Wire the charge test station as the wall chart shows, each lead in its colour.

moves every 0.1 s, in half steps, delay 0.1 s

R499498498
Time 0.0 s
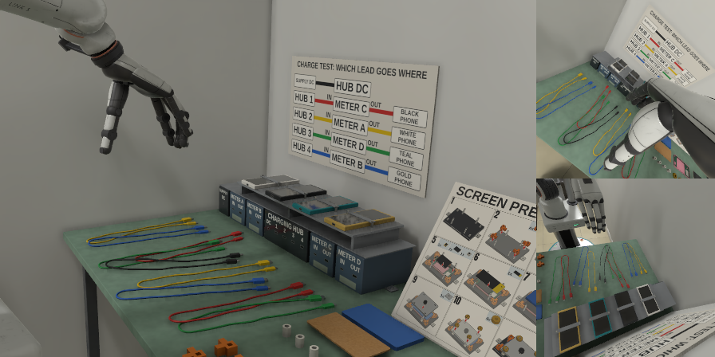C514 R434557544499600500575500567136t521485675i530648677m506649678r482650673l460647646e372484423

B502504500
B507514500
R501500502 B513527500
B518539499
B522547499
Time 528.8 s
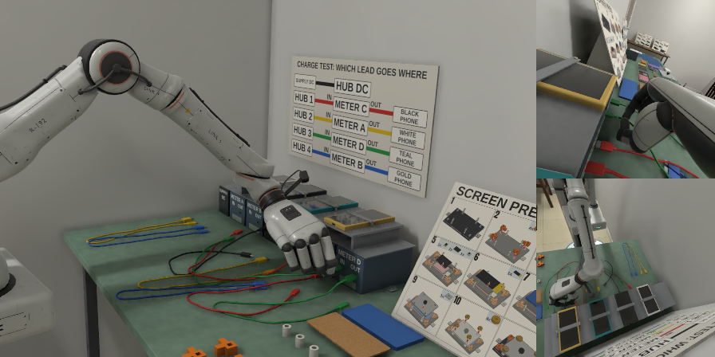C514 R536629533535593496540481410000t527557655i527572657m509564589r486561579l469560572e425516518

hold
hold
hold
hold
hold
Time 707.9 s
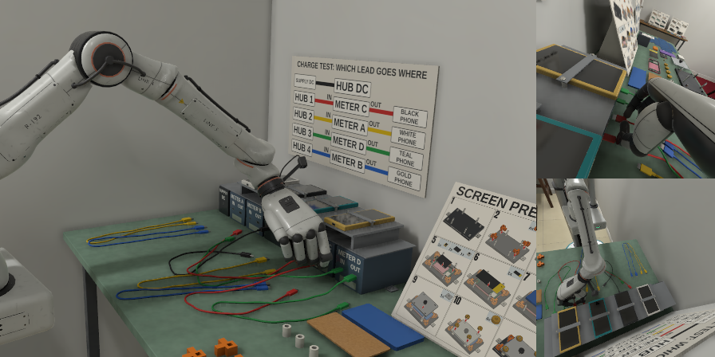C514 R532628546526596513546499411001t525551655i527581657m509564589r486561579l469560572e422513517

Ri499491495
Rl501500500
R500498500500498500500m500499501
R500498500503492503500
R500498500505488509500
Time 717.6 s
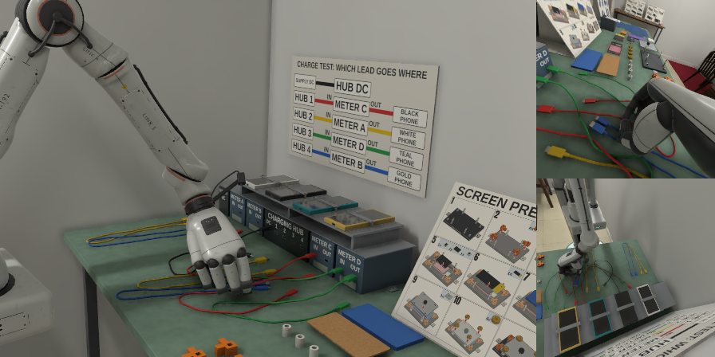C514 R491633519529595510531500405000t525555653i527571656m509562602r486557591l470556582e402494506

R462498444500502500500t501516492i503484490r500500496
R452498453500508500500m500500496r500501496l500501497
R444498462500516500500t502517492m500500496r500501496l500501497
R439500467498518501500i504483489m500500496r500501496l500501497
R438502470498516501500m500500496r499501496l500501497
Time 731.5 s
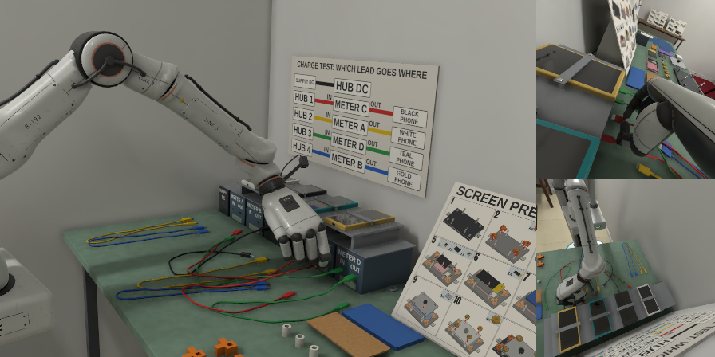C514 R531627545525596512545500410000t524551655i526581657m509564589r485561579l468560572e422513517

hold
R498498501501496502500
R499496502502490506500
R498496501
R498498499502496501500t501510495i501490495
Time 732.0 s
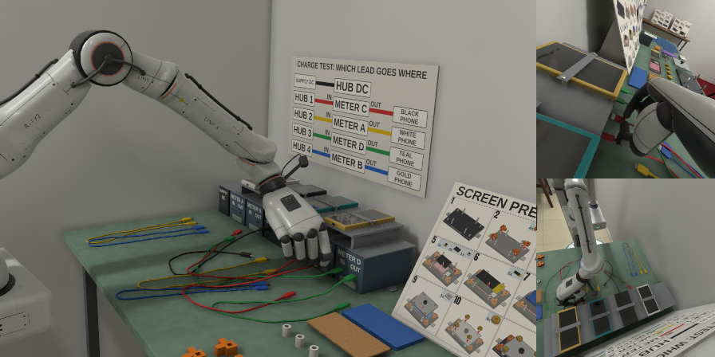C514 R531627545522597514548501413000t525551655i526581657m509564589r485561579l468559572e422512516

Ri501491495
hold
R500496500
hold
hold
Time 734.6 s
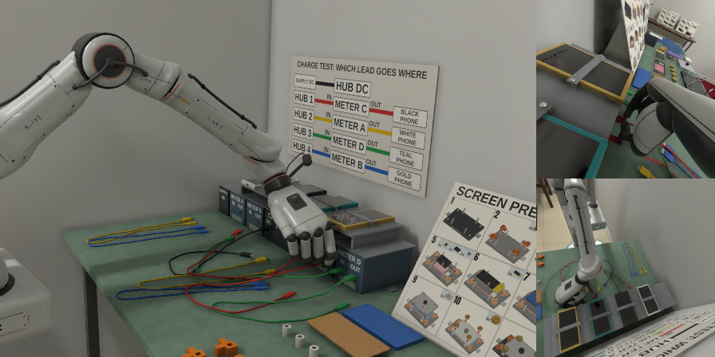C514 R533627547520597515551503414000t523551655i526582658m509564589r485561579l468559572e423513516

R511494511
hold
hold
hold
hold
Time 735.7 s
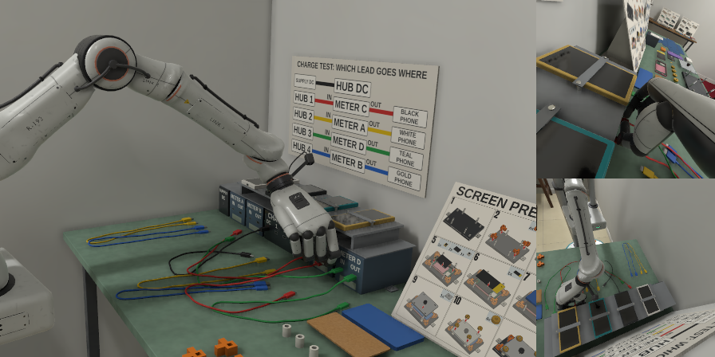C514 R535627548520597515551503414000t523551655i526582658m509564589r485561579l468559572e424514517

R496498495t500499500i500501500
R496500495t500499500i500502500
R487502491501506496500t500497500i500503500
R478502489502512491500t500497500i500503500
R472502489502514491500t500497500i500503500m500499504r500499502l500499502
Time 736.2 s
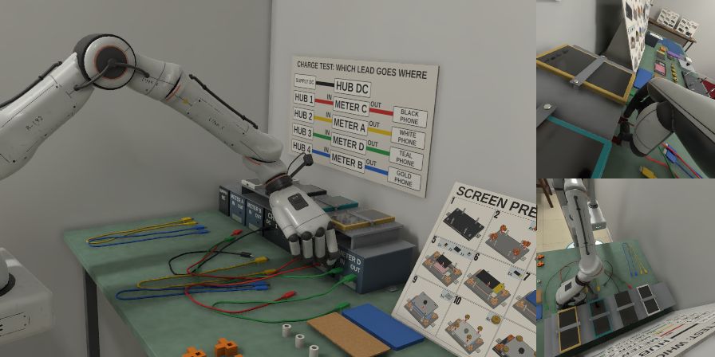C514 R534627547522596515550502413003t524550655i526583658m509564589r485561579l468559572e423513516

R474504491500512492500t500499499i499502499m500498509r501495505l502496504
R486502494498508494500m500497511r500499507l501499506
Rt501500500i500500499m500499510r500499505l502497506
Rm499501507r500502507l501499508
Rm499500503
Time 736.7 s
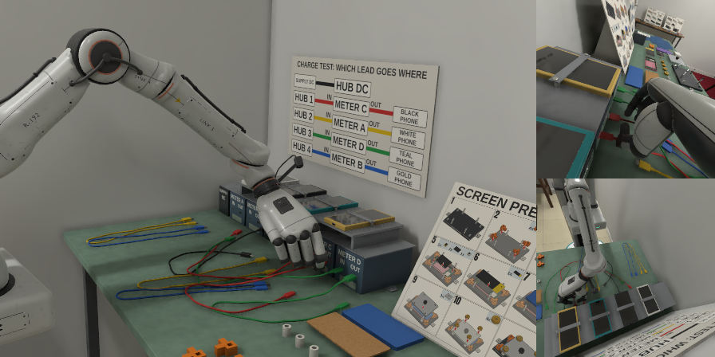C514 R530628545529595513542500409005t524547654i525586657m509561600r486559586l469557578e421512517

Ri500499500m500501502r500500503
R499500498501500502500m500500502r500499502l500500502
R499502498t500503500i500497500m500501502r500498503
R499502498501500502500t500505500i500495500
Ri500495500
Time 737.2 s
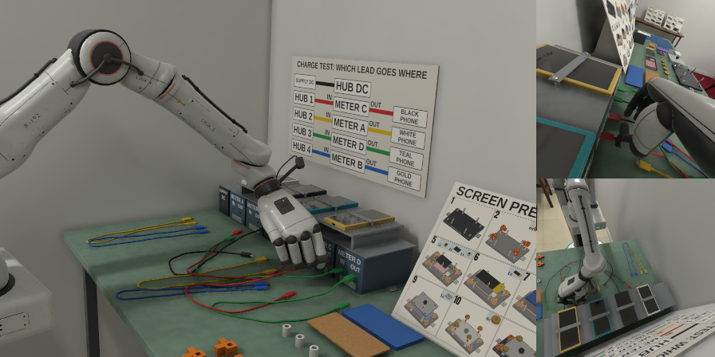C514 R530629545528595513542500409003t525549655i525585657m509562605r486558593l469555585e421512517

Rt500504500i501495500
Rt500503500i501494500
Rt500504500i501494500
Rt500504499i500494499
Rt500504499i501494499
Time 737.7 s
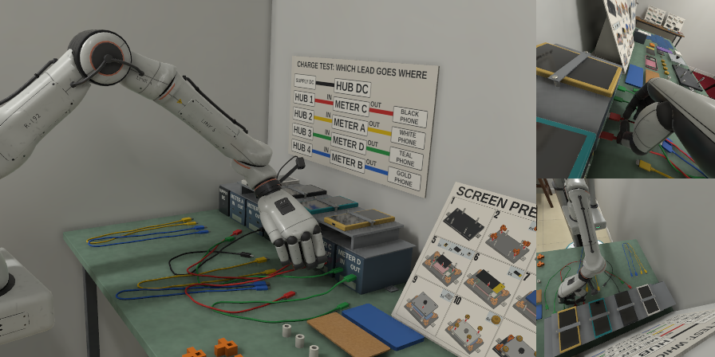C514 R530629545527595513542501409000t525553655i526577657m509562605r486557594l469555585e421512517

Rt500504500i501495499
R502498501t500504500i501495499
R505496505t500505499
R508496506t500503498i500496497
R508496508t501511494i502488493m500500496r500500497l501501497
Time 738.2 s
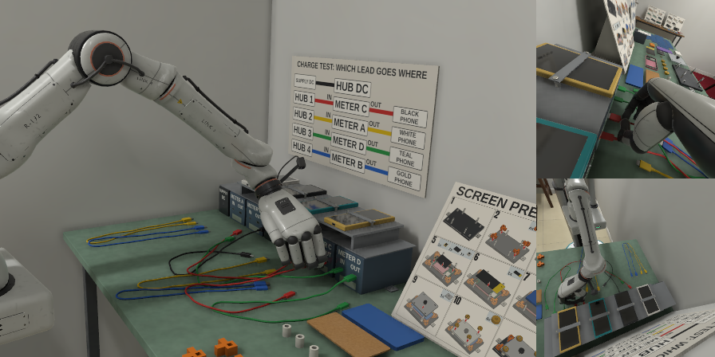C514 R530629546527595513542501409000t524557656i527574658m509562606r486557594l469555585e421512517

R511494509t503517490i504482488m500499495r500500496l501501496
R513492511t503519489i504480487m500500495r500500496
R516492512m500500495r500500496l501501496
R513496511i504481487m500500496r500500496
Rm500500496r500501496l501501497
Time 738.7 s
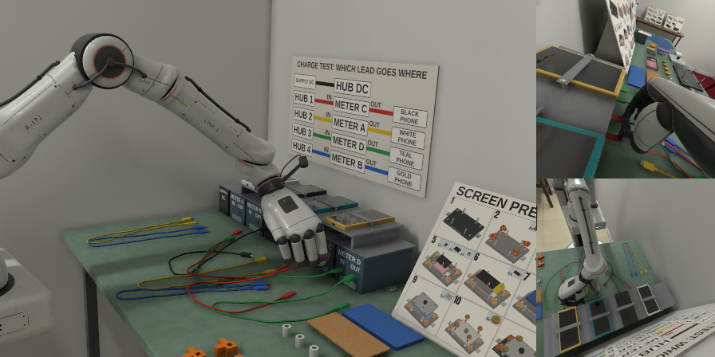C514 R531628547527595513542501409000t524558655i527574658m509562600r486557589l470556580e422514518

R497500497499502502500m500500496r500501496l500501497
Rm500500496r500501496l500501497
Rm500500496r499501496l500501497
Rm500500496r499501496l500501497
Rm500501497l500501497
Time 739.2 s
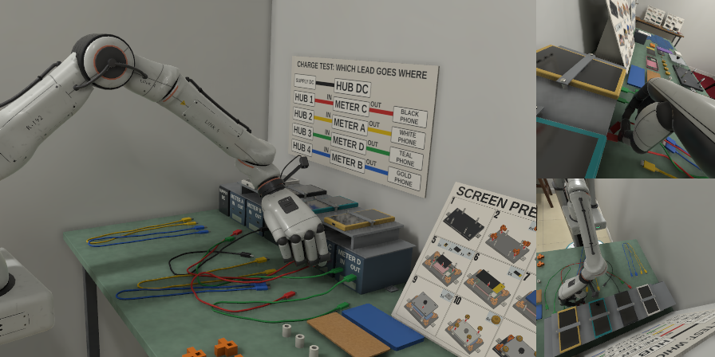C514 R532628547527595513542500409000t524557655i527573657m509562593r486558583l470558575e422514518

Ri503482488r500501499
Rt502511492i502490492m500500503r500500502l501499502
Rt501499498i499503497m500499508r500499508l501499505
Rt500491499i498511499m500500509l501497510
Rt501490500i498512501m500500507
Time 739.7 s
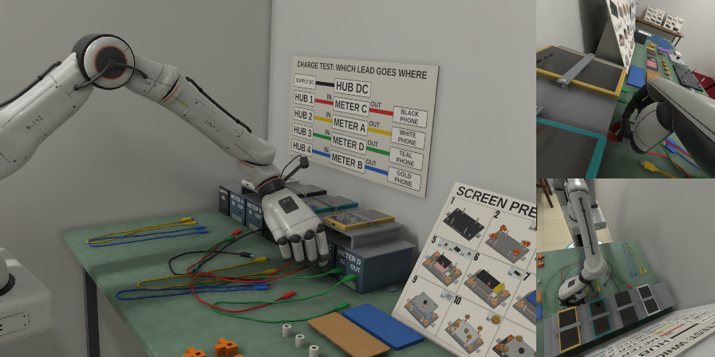C514 R532628547527595513542500409000t524556655i527575656m509562594r486558583l469558575e422514518

Rt502491501i498511502r500498505l500498505
R498498499t500497500i499504501m500500503r500498504l500500503
Ri500499500m500500503r500500503
Rt500501500i500498500m500500503r500501502l501500501
Rm499500503r500501502
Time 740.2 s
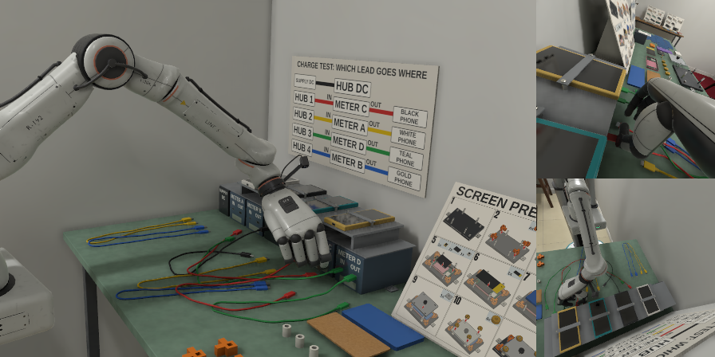C514 R532628547527595513541500409005t524547654i525586657m509562603r486557593l470556585e422514518

R498498499
R493498496
R490496494499498498500m500500501
hold
hold
R497498497
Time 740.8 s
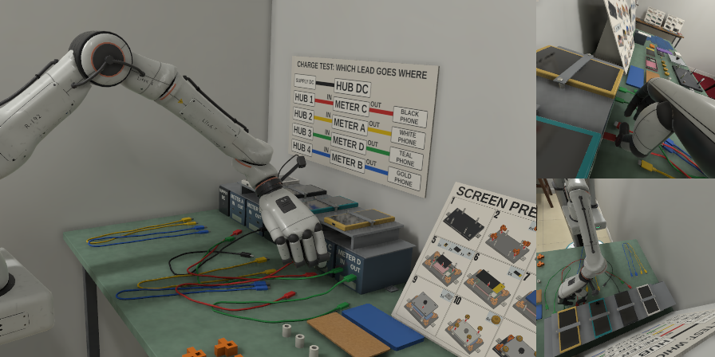C514 R531628546528595513542500409005t524548655i525586657m509561605r486557594l470556585e421513517

R485488490t500501499i500498499
R470476481t501505498i501495498m500500498r500500498l500500498
R454474476t500501499i500498499m500501500r499500500l500499500
R439480474t501504499i501495498m500501498r500500498l500500498
R423492472t500499501i500500501m500501502r500500501l500500501
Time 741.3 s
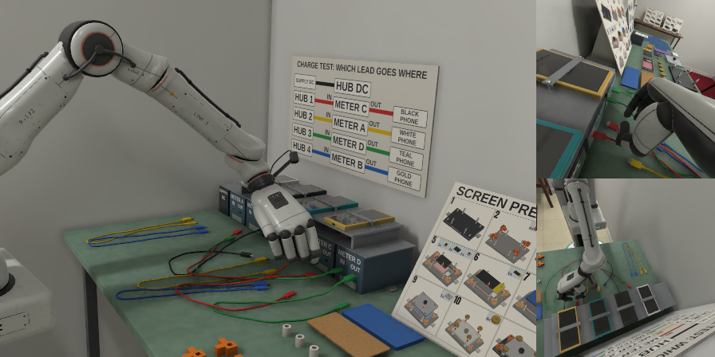C514 R525624543528595513542500409000t525551653i526583656m509561604r486557593l470555584e417507515

R413504472501498502500t500501500i500498500m500500501r500501500l501500500
R416510474t499499501i499502501m500500502r500500502l501500501
R424510474r500500501
R439514476
R454516478
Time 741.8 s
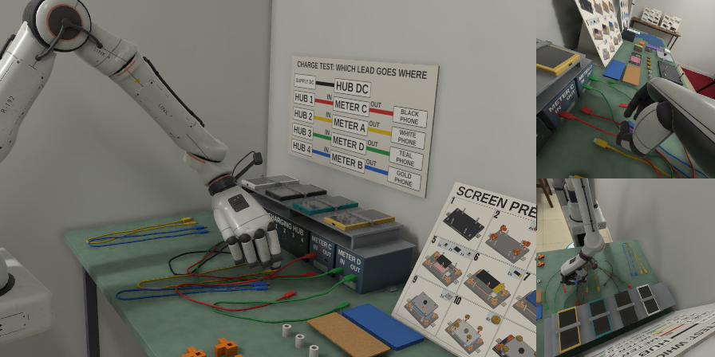C514 R503625536528595514543500410001t524551654i525583656m509562605r486557594l470555584e404496509

R475512484i501500500m499500500
R492504494
hold
Ri499500500
Rm501500500
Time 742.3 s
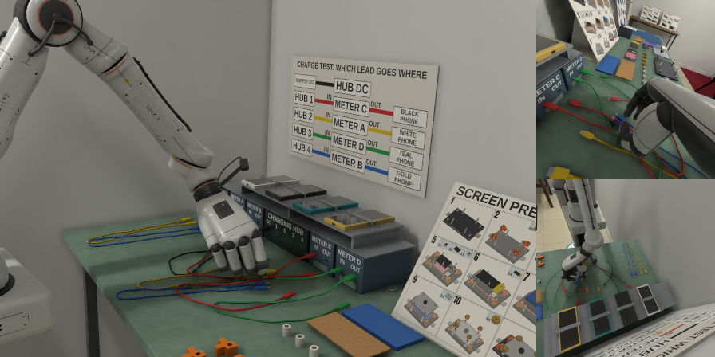C514 R497628533528595514543500410001t524550654i526584656m508562605r486557594l470555584e402495508

hold
hold
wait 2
R511512501500498500500
R522526504
R518530503
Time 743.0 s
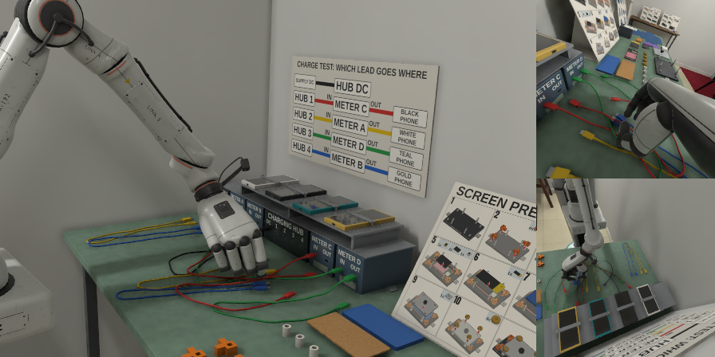C514 R498628533527595514543500410001t524550654i525584656m509562605r486557594l470555584e403496508

R506522500
R499510498
hold
hold
Rt500502500i500497500
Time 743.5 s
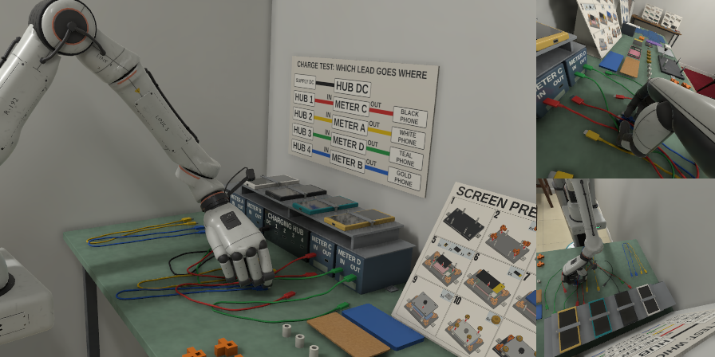C514 R501634533527595514544500410001t524550654i525584656m509562605r486557594l470555584e407499511

Rt500504500i500495500
hold
Rt500503501i500501500
Rt500503501i500502500
hold
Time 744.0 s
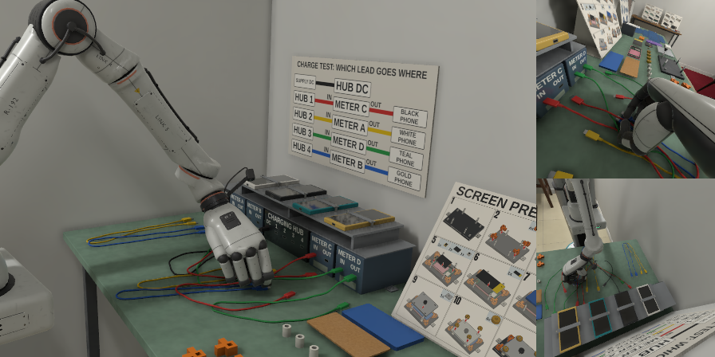C514 R501634533527595514544500410000t524554654i526580657m509562605r486557594l470555584e407499511

Rt500504500
Rt500504500
Rt500504500
Rt500504500
Rt500504500
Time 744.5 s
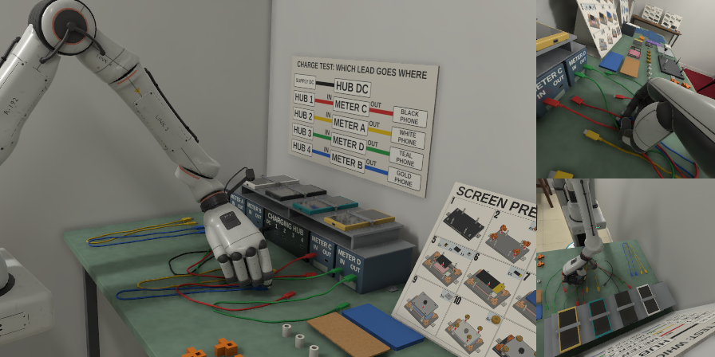C514 R501634533527595514544500410000t525560655i526582657m509562605r486557594l470555584e407499511

Rt500501499i500497499
Rt501505496i501491496m500500496r500501496l500501497
Rt501507496i502490496m500499495r500500496l501500496
Rt501507496m500500495r500500496l501501496
Rm500500495r500500496l501501496
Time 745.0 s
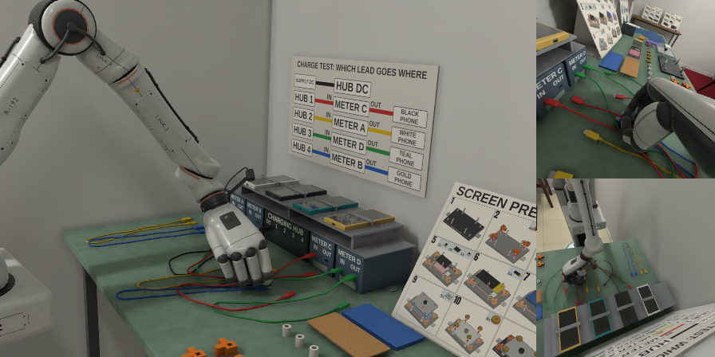C514 R501634533527595514544500410000t525562654i526579656m509562602r486557591l470556582e407499511

Rt501508496i501492496m500500496r500500496
Rm500500496r500501496l500501497
Rm500500496r500501496l500501497
Rt501509496i502491496m500500496r500501496l500501497
Rt501509495m500500496r500501496l500501497
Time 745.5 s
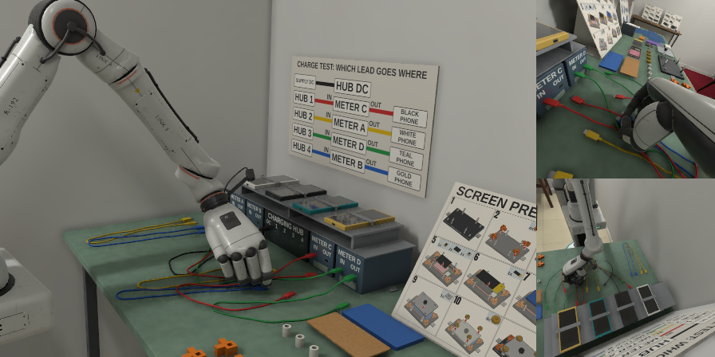C514 R501634533527595514544500410000t525562654i526579656m509562595r486558585l470558576e407499511

Rt501510495i502491495m500501496l500501497
Ri501490495r499502498
R498496499m500502498r499502498
Rt501511494i502489494
R499498498r500502499
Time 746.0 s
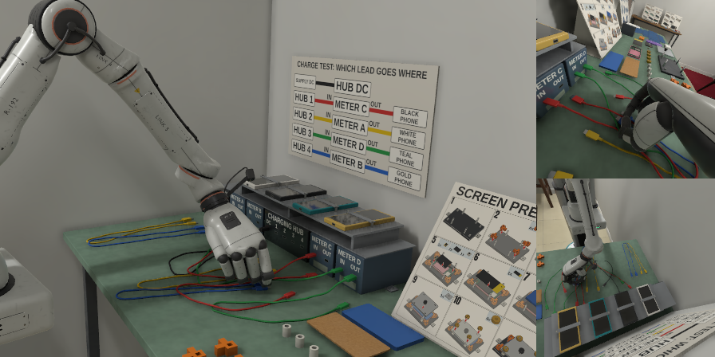C514 R500634533527595514544500410000t525562654i526579656m509563590r486560580l469559573e407498511

hold
R499492496t501512493i502488493
R500482492499500498500
R500478477501494498500t501513493i502487493
R497484459502484499500
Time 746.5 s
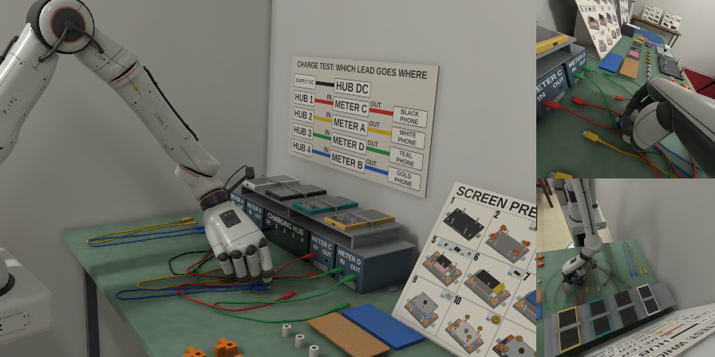C514 R501632533528595513544500410000t526563654i527579656m509564589r486561580l469559572e406498510

R493492444500476500500t501514492i501486492
R489496439500474500500t501515491i501484491
R480498443500480500500t502517490i503483491
R468500451
R457502458499504498500
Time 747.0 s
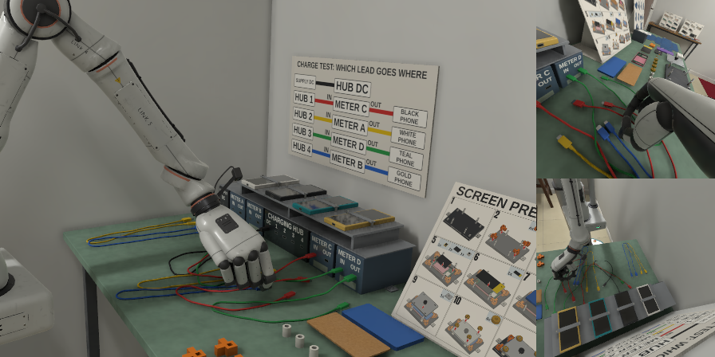C514 R498630519524595519560501420000t525563654i526579656m509564589r486561580l469559572e400491499

R450504464499514498500i501483490
R448506471498518501500
R447506473498518501500
R445508474500516500500
R447506475500516500500
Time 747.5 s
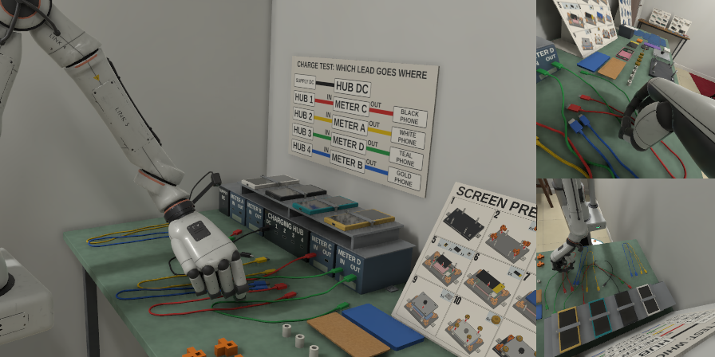C514 R485631510527595516552500414000t524563654i526579657m509564589r486561580l469559572e393488496

R454506478499516502500
R462506482501512502500
R473504487501508502500
hold
hold
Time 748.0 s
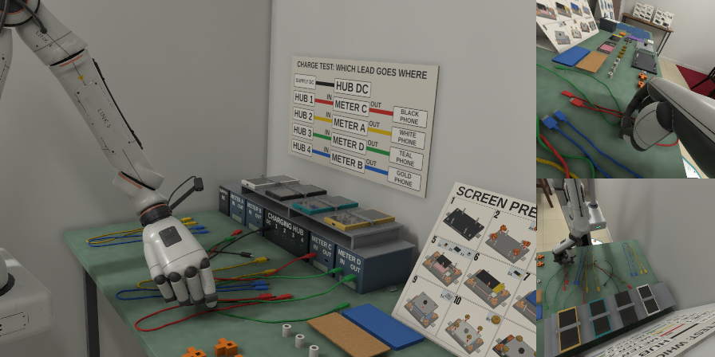C514 R474633504529595513541500409000t524563654i526579657m509564589r486561580l469559572e389487495

hold
hold
hold
hold
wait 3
R488490510500498500500
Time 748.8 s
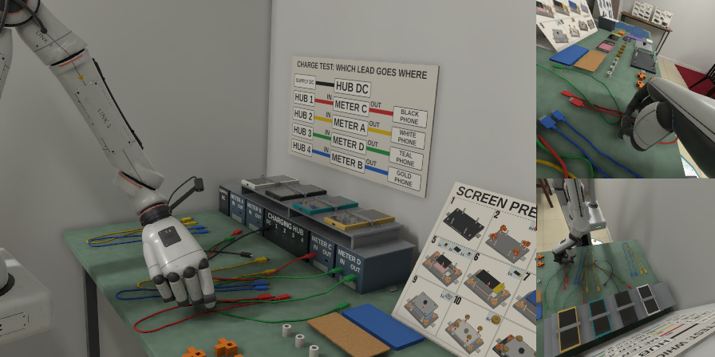C514 R474633504529595513541500409000t525563654i526579657m509564589r486561580l469559572e389487495

R479482520
R473480528500498500500
R470490527
R479508514
R493524498501502502500
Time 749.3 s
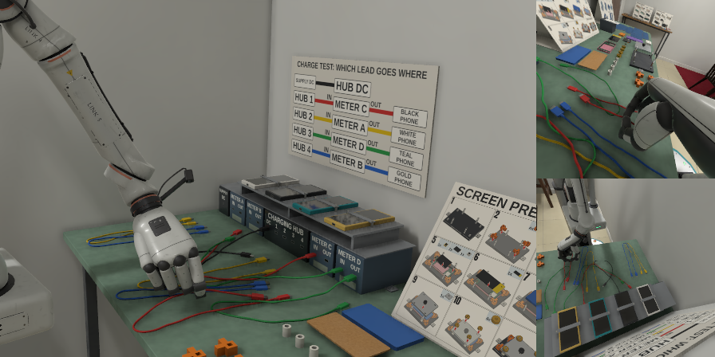C514 R468630510529595513542500409000t525563654i526579657m509564589r486561580l469559572e384486494

R498520492t502509493i502488493m500499504r499499502l501499502
R499506496t500495499i500499497m499499508r500495505l501499505
Rt500485502i499507500m500498508r500497512l502496508
Rt500484501i499509501m500499511r500498510l501498509
Rt500487501
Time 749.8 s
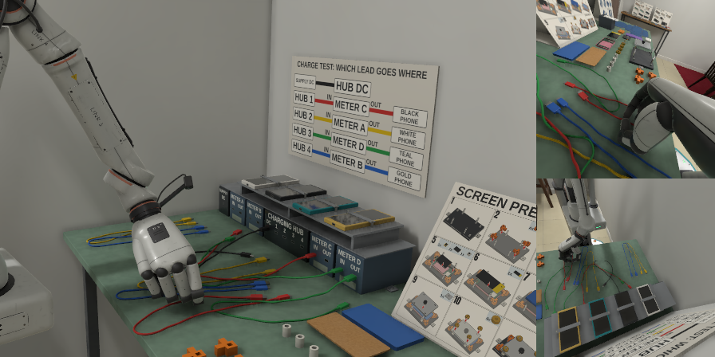C514 R467633509528595513541500409001t525550655i525584656m509562599r486557590l470556581e386486496

Rt500496499m499500507r500500503l500500503
Rr500500502l500500502
R500498500t500501500i500499500
R507488502l500500501
R516476504
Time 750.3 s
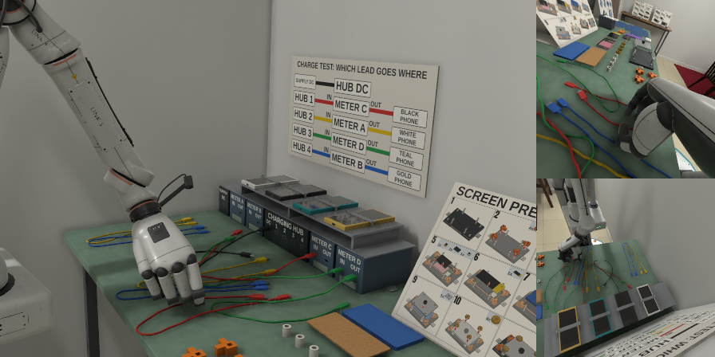C514 R468632509528595513541500409007t525546655i525587657m508561605r486557594l470556585e386486496

R521468507
R521466509
R514478504
hold
hold
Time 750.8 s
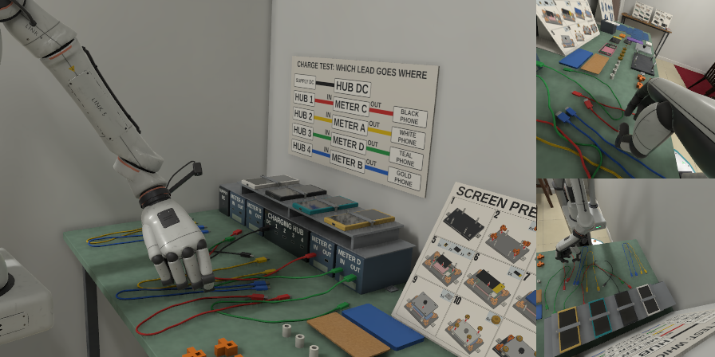C514 R472626511528595513541500409007t525546655i525587657m508561605r486557594l470556585e383485494

hold
hold
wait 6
R520484511500512500500t500499500i500501499
R537470521500524500500
R533476520500530500500
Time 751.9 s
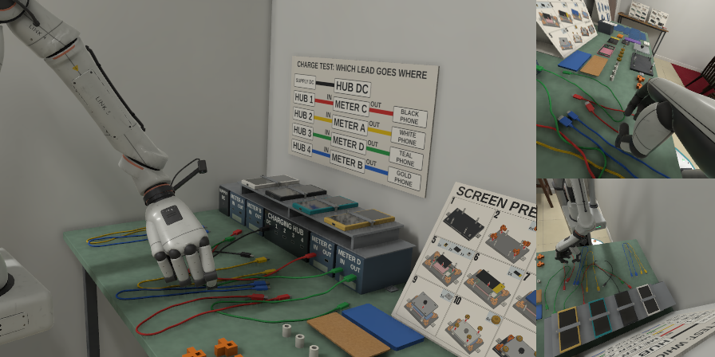C514 R475624512529595511535500406007t524546655i525588657m508561605r486557594l470556585e385486494

R520492511500530500500
R515498510500532500500
R515500510500534500500
R515500508500534500500
R515500508500532500500
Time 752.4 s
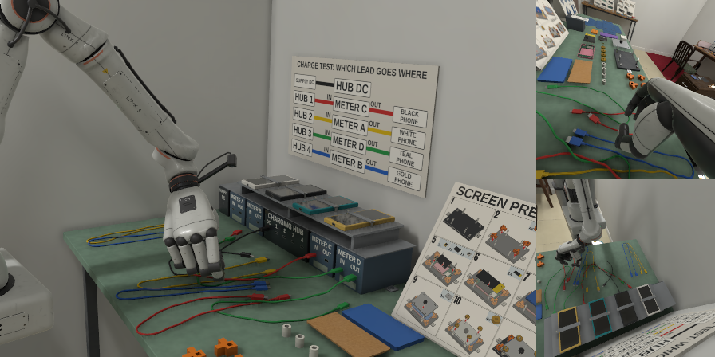C514 R480622516531595501504500400008t524545655i525588656m508562606r486557594l470556585e394490502

R519506509500528500500
R522516512500526500500
R527528513500518500500
R527534513500510500500
R514522506
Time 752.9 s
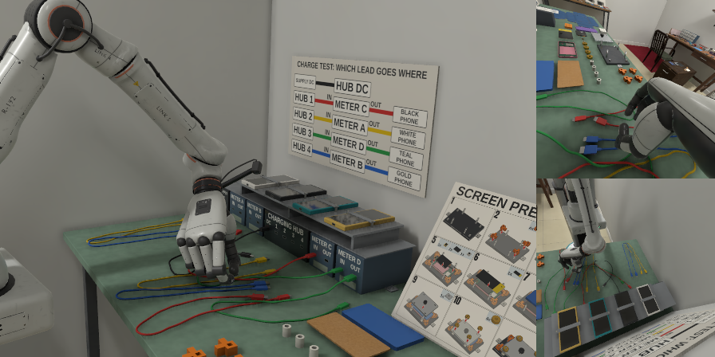C514 R487628519529595493480499402008t524545655i525588656m508562606r486557594l470556585e408499511

R504506501501500498500
hold
hold
R520506497502502499500
R540514493502504499500
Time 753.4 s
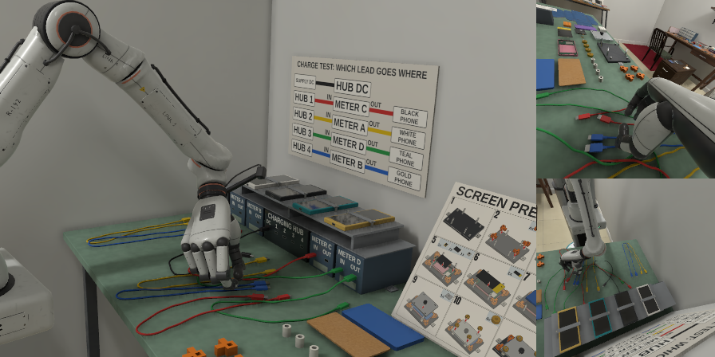C514 R488629519530595493480500402008t524545655i525588656m508562606r486557594l470556585e408500512

R543518492501504502500
R534518495
R518518497
R506518498501500498500
R499510498
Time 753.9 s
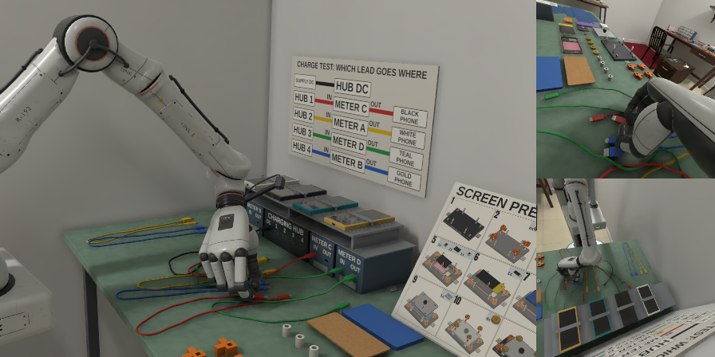C514 R497634518529595493477500403008t524545655i525588656m508562606r486557594l470556585e416506513

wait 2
Ri499500501
hold
R498500499
R498502499
R499504498
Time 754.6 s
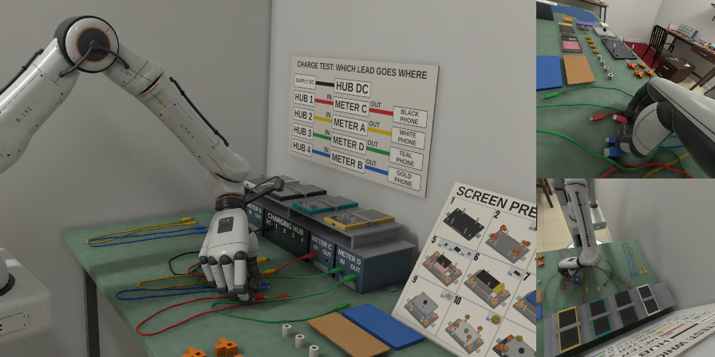C514 R497635518530595493477500403008t524545655i525588657m508561606r486557594l470556585e416506514

R499498498
hold
hold
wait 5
R499498502i500501500
R500498506500498500500
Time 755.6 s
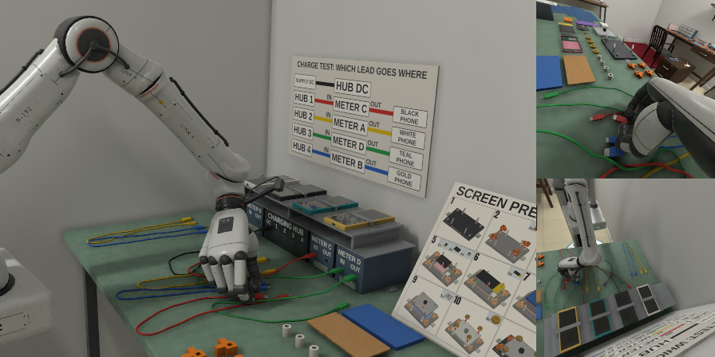C514 R497635518530595493477500403008t524545655i525588657m508561606r486557594l470556585e416506514

R499502504
R500504500500498500500
hold
R499504498
Ri499500499
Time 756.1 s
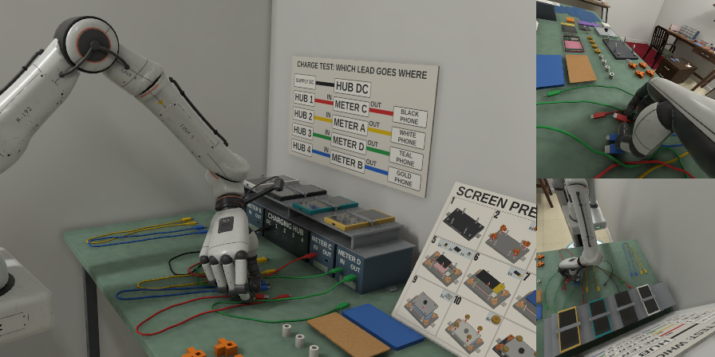C514 R498635519530595494479500402008t525546654i525589657m508562606r486557594l470556585e416506514

hold
Rt499498501i499499499
Rt500500501i500498500
Rt499503501i500496501
Rt500504501
Ri501495500
Rt500502501i501494500
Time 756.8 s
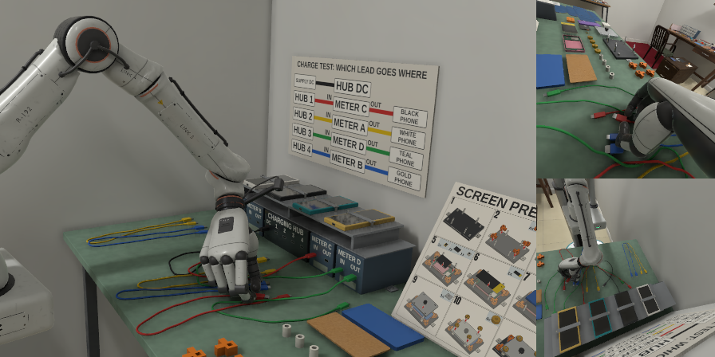C514 R498635519530595494479501402004t525549654i525586657m509561605r486557594l470556585e416506514

Rt500502500
R498502499t500498500i500499499
Rt500503498i501495497m500501499r500500499l501500499
Rm500500497r500500497l501500498
R498492499m500500496l500500497
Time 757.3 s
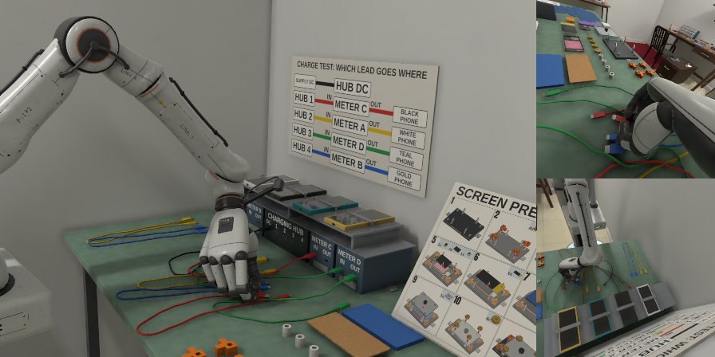C514 R497635519530595494479500402000t525550654i526582656m509562605r486557593l470556584e416506514

R496480499r500500497
R494470500m500500498l500501498
R494468500t500504499i500495498m500500498r500501497l501501498
R496478499t500505498m500500496r500501497l501501497
Rt500506498i501494498m500500496r500501496l500501497
